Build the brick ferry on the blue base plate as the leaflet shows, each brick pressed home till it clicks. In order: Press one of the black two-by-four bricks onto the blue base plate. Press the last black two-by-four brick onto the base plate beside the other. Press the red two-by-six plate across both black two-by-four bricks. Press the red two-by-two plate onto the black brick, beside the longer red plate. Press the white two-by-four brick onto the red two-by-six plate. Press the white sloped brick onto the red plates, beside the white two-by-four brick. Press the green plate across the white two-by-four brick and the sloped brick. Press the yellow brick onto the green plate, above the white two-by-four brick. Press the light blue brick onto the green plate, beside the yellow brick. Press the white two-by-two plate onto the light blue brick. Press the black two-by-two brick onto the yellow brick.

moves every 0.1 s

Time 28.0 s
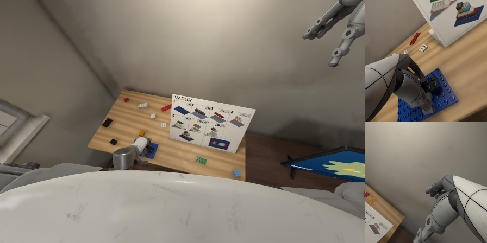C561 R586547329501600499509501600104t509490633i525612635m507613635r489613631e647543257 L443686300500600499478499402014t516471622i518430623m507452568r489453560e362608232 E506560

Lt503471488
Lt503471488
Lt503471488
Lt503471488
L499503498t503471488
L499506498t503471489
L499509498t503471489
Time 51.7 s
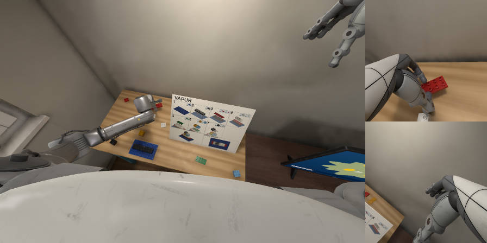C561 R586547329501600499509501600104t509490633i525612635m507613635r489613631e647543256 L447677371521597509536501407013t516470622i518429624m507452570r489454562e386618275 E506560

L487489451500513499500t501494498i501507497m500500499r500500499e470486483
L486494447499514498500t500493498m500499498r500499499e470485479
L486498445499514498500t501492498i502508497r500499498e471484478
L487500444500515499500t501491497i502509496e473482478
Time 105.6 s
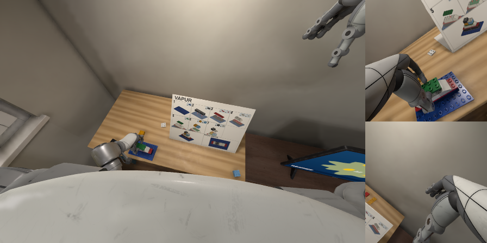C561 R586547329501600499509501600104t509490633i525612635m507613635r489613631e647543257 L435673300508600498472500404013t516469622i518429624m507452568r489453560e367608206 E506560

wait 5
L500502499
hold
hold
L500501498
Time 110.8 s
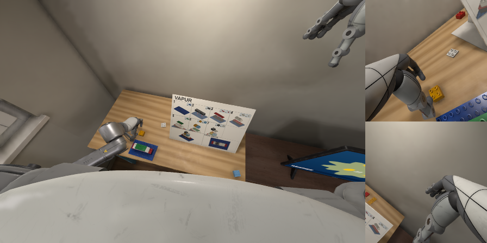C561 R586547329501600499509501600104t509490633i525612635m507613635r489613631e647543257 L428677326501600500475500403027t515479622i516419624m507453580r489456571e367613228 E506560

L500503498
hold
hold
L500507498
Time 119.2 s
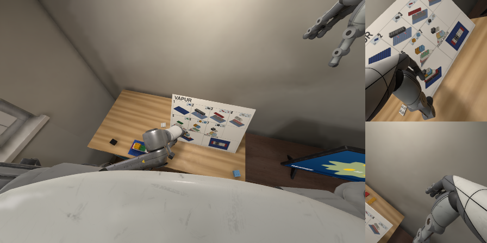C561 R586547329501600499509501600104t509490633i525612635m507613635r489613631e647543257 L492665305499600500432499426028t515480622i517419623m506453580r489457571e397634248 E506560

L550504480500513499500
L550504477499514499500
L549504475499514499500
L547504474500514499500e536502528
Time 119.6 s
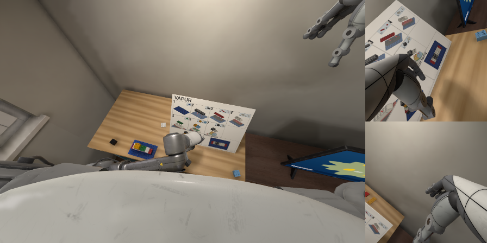C561 R586547329501600499509501600104t509490633i525612635m507613635r489613631e647543257 L514666297499600500419499442028t515480622i517419623m506453580r489457571e412638254 E506560

L547504473500514499500e536500527
L546504472500513500500
L546504472500513500500
L547504473499514499500
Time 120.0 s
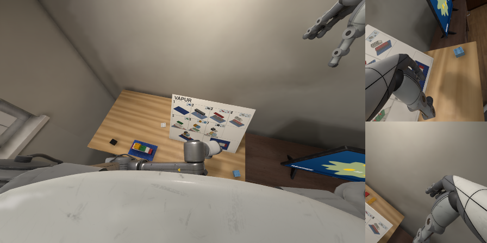C561 R586547329501600499509501600104t509490633i525612635m507613635r489613631e647543257 L535667285499600501409499460028t515480622i517419623m506453580r489457571e429640260 E506560

L547504473499514499500
L546505473499514499500
L546507473499513499500
L545510473500511499500e539489517
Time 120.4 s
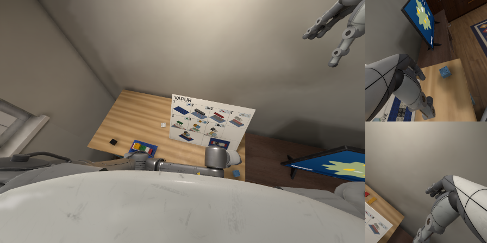C561 R586547329501600499509501600104t509490633i525612635m507613635r489613631e646543257 L556669274499600500402499480028t515480622i517419623m506453580r489457571e447638264 E506560

L540513476500509499500e534485525
L532516480499506499500e528482531
L521517487e519484528
L510515494e509489521
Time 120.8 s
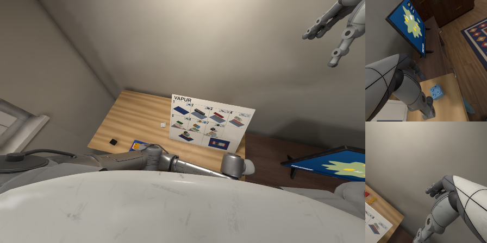C561 R586547329501600499509501600104t509490633i525612635m507613635r489613631e646543257 L571675266499600501401499489028t515480622i517419623m506453580r489457571e459633271 E506560

L502510497e502493515
L499505498500500499500
hold
hold
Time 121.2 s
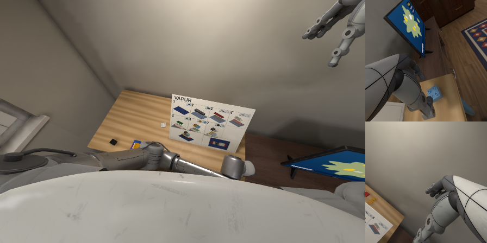C561 R586547329501600499509501600104t509490633i525612635m507613635r489613631e646543257 L572677266500600500401500489028t515480622i517419623m506453580r489457571e460632273 E506560

hold
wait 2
L498501499
hold
L498501499
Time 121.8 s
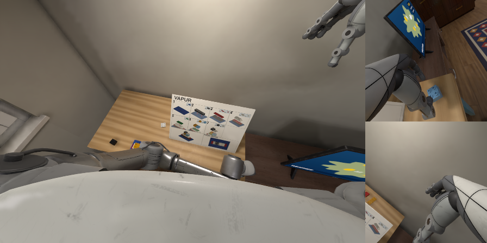C561 R586547329501600499509501600104t509490633i525612635m507613635r489613631e646543257 L572677266500600500401500489028t515480622i517419623m506453580r489457571e460632273 E506560

hold
hold
L499506499e501494512
L499511499e501492516
L499515499e501490519
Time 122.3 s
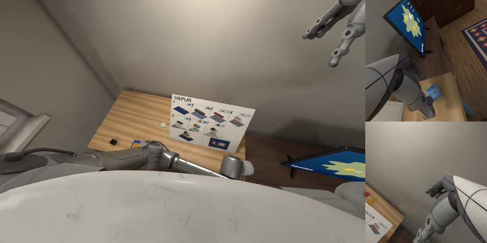C561 R586547329501600499509501600104t509490633i525612635m507613635r489613631e646543257 L572679266500600500401500489028t515480622i517419623m506453580r489457571e460632274 E506560

L499517499e502489521
L499517499e502489521
L499515499t500499500i500502500e502492514
L498511499t501496500i501505500
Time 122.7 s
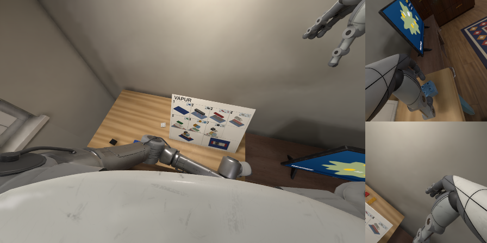C561 R586547329501600499509501600104t509490633i525612635m507613635r489613631e646543257 L572686266500600500401500489027t515479622i517419623m506453580r489457571e461629278 E506560

L498507498
Lt501496500i501505500
Lt501496500i501505500
Lt501496500i500505500
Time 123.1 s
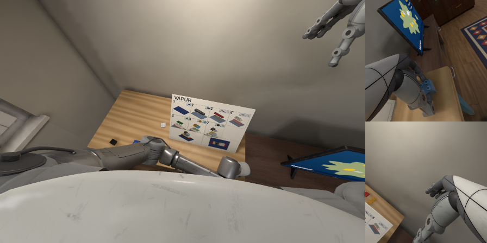C561 R586547329501600499509501600104t509490633i525612635m507613635r489613631e646543257 L572688266500600500401500489020t516475622i518425623m506453580r489457571e460630278 E506560

Lt501496500i500505500
Lt500499500i500505500
L499501499500501500500t501490497i502510496m500500499r500500499
Lt502479493i504520490m501500496r500500497
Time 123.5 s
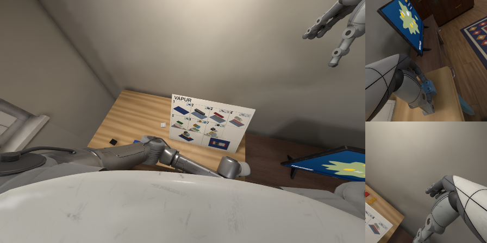C561 R586547329501600499509501600104t509490633i525612635m507613635r489613631e646543257 L572688266500600500401500490015t516472622i518429623m506453579r489457571e461630278 E506560

Lt503470488i505527484
Lt503471490i505526486m500500497r500500497
L499500498t503471489i504527486m500500497r500500497
L498498498t503471489m500500497r500500497
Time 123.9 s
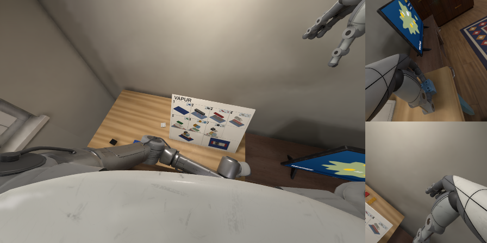C561 R586547329501600499509501600104t509490633i525612635m507613635r489613631e646543257 L572687266500600500401500490014t516471622i518430623m507453575r489457567e461630278 E506560

L498496498t503471489m500500497r500500497
L499496499t503471489m500500497r500499497
L499494499t503471489i505527485m500500497r500499497
L499490499t503471488m500500497r500499497
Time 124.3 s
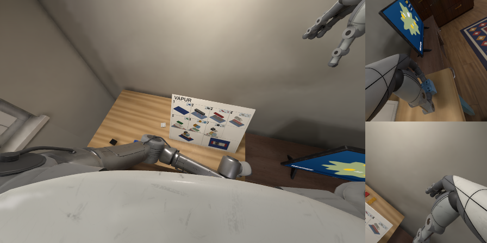C561 R586547329501600499509501600104t509490633i525612635m507613635r489613631e646543257 L572684266500600500401500490013t516471622i518430623m507453571r489456563e460629279 E506560

L496481500500499500500t503471488m500500497
L492473502500498500500t503471488m500499497r500499498e496484527
L482469508500496500500t503471489e489480536
L472468514500493500500t503471489r500498499e478485532
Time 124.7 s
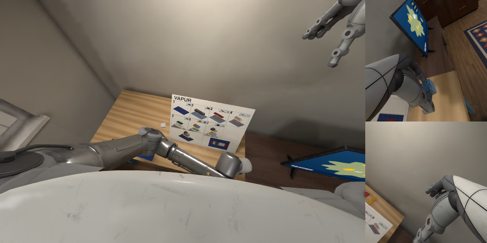C561 R586547329501600499509501600104t509490633i525612635m507613635r489613631e646543257 L566672269501600500401501484014t516471622i519430623m507452568r489455561e458626286 E506560

L463474519500489501500t503471488e468493522
L457481521500487501500t503471488e461496515
L455488523500487501500t503471488e457497511
L454493524501487501500t503471488e455499505
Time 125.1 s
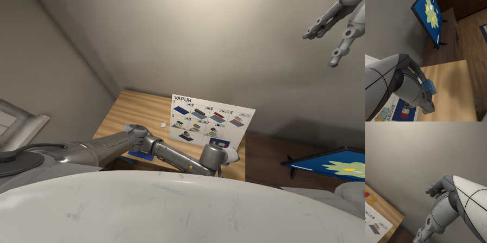C561 R586547329501600499509501600104t509490633i525612635m507613635r489613631e646543257 L548664279501600500406501466014t516471622i519430623m507452568r489453560e442626290 E506560

L453497524501486501500t503471488e453501497
L452500524500486501500t503471488e453499496
L452501525500486501500t503471488e454495499
L452502525501486501500t503471488e455492500
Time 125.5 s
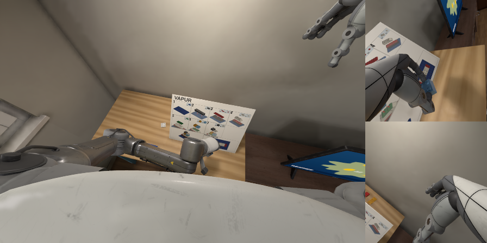C561 R586547329501600499509501600104t509490633i525612635m507613635r489613631e647543257 L528662290501600500415500447014t516471622i519430623m507452568r489453560e422627285 E506560

L452502524501487501500t503471488
L452501523501487501500t503471488
L451501521500486501500t503471488
L450502519500486501500t503471488e459485495
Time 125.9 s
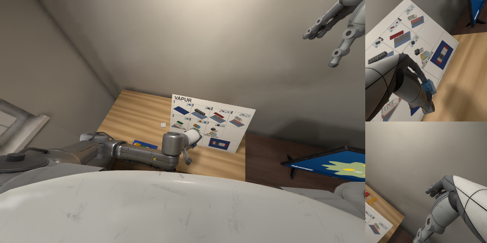C561 R586547329501600499509501600104t509490633i525612635m507613635r489613631e647543257 L507662301500600499428500431014t516471622i519430623m507452568r489453560e403625279 E506560

L450502516501486501500t503471488e460482495
L449501514501486501500t503471488
L448501510500487501500t503471488
L447501507500487501500t503471488
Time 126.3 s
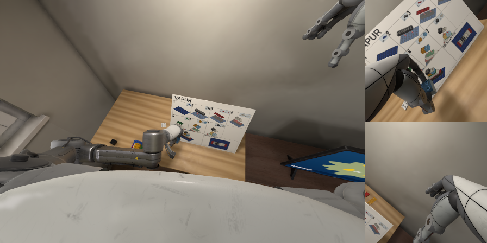C561 R586547329501600499509501600104t509490633i525612635m507613635r489613631e647543256 L485662306500600499444500417014t516471622i519430623m507452568r489453560e385619271 E506560

L447501502501486501500t503471488e464479484
L447501497501486501500t503471488e465478482
L447502492500487501500t503471488e467477479
L448503487500487501500t503471488e469476477
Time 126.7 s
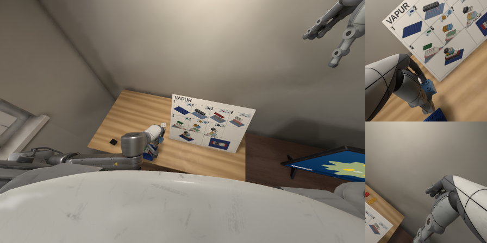C561 R586547329501600499509501600104t509490633i525612635m507613635r489613631e647543256 L462661305500600500462500408014t516471622i519430623m507452568r489453560e368610257 E506560

L449503485501488501500t503471488e471473478
L452504486501490501500t503471488e474471481
L458506488500493500500t503471488e479471487
L467508490500496500500t503471488e485476495
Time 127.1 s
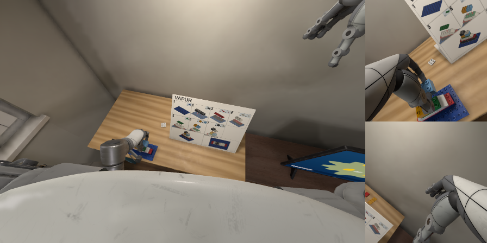C561 R586547329501600499509501600104t509490633i525612635m507613635r489613631e647543257 L443663300500600500474500403014t516471622i519430623m507452568r489453560e355597242 E506560

L479510493t503471488
L489510496500499501500t503471488
L496506497t503471488
Lt503471488
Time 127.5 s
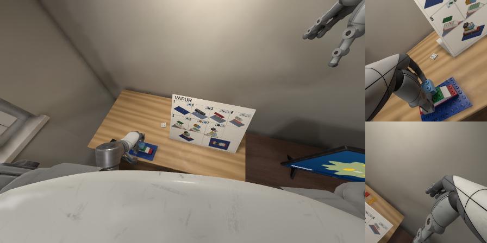C561 R586547329501600499509501600104t509490633i525612635m507613635r489613631e647543257 L439665299499600500476500403014t516471622i519430623m507452568r489453560e352592238 E506560

L499502498t503471488
Lt503471488
L500502498t503471488
L501504496t503471488
L501507495501499500500t503471488
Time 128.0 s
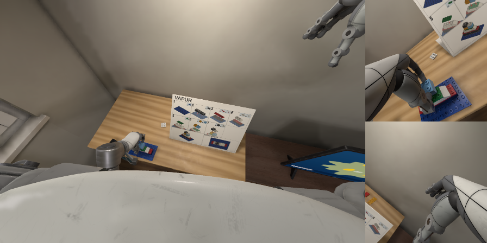C561 R586547329501600499509501600104t509490633i525612635m507613635r489613631e647543257 L439666298499600500476500403014t516471622i519430623m507452568r489453560e353593238 E506560

L500511496t503471488
L500513498t503471488
L499514498t503471488
L498514498t503471488
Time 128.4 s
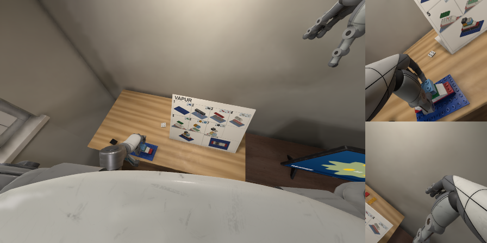C561 R586547329501600499509501600104t509490633i525612635m507613635r489613631e647543257 L439671298499600501476500403014t516471622i519430623m507452568r489453560e354596236 E506560

L498511499t503471488
L499507499t503471488
Lt503471488
Lt503471489
Lt503471489
Lt503471489
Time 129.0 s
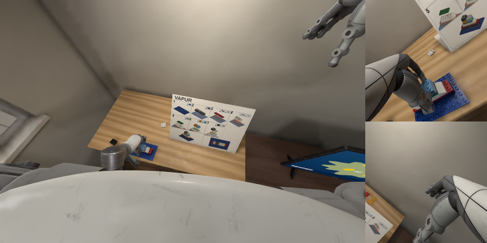C561 R586547329501600499509501600104t509490633i525612635m507613635r489613631e647543257 L439673298499600501476500403014t516471622i519430623m507452568r489453560e355597235 E506560

L499504498t503471489
L499506498t503471489
L499509498t503471489
L499511498t503471489
L499511498t503471489i505527486
